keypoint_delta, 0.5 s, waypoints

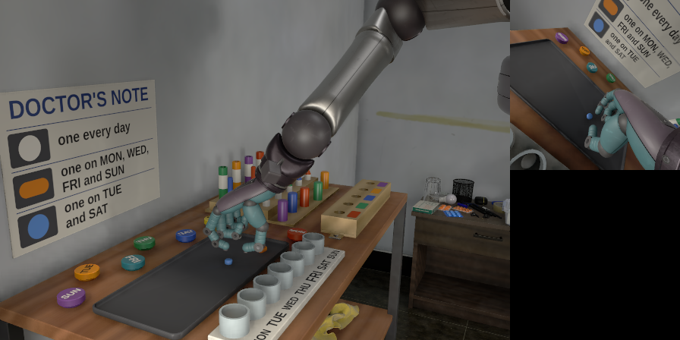R -31 338 778, 1 100 0, -95 1 31, 12, tips 17 28 106, 17 67 108, 6 43 74, -10 40 65, -22 39 59. Base. Camera 362, 0 24 97, 100 0 0

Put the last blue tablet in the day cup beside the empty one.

R487524501504501499495500500t500500500i500500500m500500500r500501500l501500500 B500500500
